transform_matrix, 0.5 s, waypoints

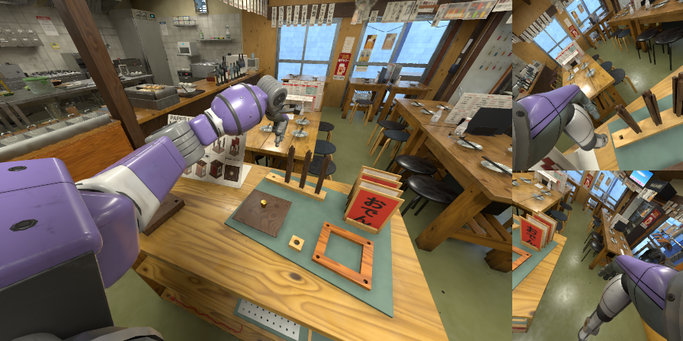R 421 -361 354, 0 0 -100, 100 0 0, 96, tips 15 -12 123, 21 106 124, 4 106 125, -13 107 122. L 651 375 246, -2 2 -100, -96 -30 1, 19, tips 15 -23 124, 15 -71 125, 6 -44 74, -10 -41 66. Base. Head 40 37. Camera 132 56 556, 61 51 -60, 65 -76 0
right matrix: 0.000 1.000 0.002 0.421 1.000 0.000 -0.001 -0.361 -0.001 0.002 -1.000 0.354; gripper: 0.096; thumb: 0.015 -0.012 0.123; index: 0.021 0.106 0.124; middle: 0.004 0.106 0.125; ring: -0.013 0.107 0.122
left matrix: 0.295 -0.955 -0.019 0.651 -0.955 -0.295 0.021 0.375 -0.026 0.012 -1.000 0.246; gripper: 0.019; thumb: 0.015 -0.023 0.124; index: 0.015 -0.071 0.125; middle: 0.006 -0.044 0.074; ring: -0.010 -0.041 0.066
base: 0.000 0.000 0.000
head: 0.702 0.648

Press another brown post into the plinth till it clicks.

right matrix: 0.000 1.000 0.002 0.421 1.000 0.000 0.000 -0.361 0.000 0.002 -1.000 0.354
left matrix: 0.158 -0.987 -0.004 0.689 -0.987 -0.158 -0.002 0.338 0.001 0.004 -1.000 0.245
head: 0.703 0.647
